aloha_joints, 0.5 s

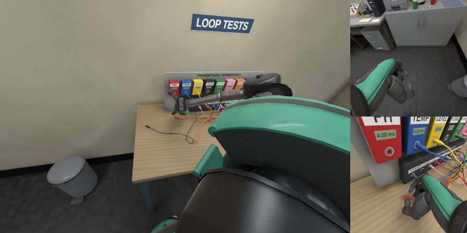R joints 95 87 -122 97 -147 55 -33, 458 -592 65, 51 0 -86, -8 -100 -5, 11, tips 17 28 106, 17 66 108, 7 44 74, -10 40 66, -21 39 59. L joints 55 99 -64 129 51 -69 129, 423 416 176, 37 -26 -89, -25 -95 17, 10, tips 18 -29 106, 18 -65 108, 6 -44 74, -10 -41 66, -22 -39 60. Torso joints 294. Base. Head -52 37. Camera 87 -68 560, 45 -63 -64, -78 -62 6
[0.966, 1.727, -1.110, 2.255, 0.886, -1.197, 2.245, 0.10, 0.018, -0.029, 0.106, 0.018, -0.065, 0.108, 0.006, -0.044, 0.074, -0.010, -0.041, 0.066, -0.022, -0.039, 0.060, 1.667, 1.518, -2.133, 1.691, -2.568, 0.962, -0.578, 0.12, 0.017, 0.028, 0.106, 0.017, 0.066, 0.108, 0.007, 0.044, 0.074, -0.010, 0.040, 0.066, -0.021, 0.039, 0.059, 0.294, 0.000, 0.000, 0.000, -0.902, 0.644]

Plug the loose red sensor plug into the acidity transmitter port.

[0.966, 1.728, -1.110, 2.255, 0.886, -1.197, 2.245, 0.11, 0.018, -0.030, 0.107, 0.018, -0.065, 0.108, 0.006, -0.043, 0.074, -0.010, -0.041, 0.065, -0.021, -0.039, 0.060, 1.566, 1.466, -2.178, 1.589, -2.728, 0.769, -0.487, 0.13, 0.017, 0.027, 0.106, 0.017, 0.066, 0.108, 0.007, 0.044, 0.074, -0.010, 0.041, 0.065, -0.021, 0.039, 0.059, 0.294, 0.000, 0.000, 0.000, -0.900, 0.644]
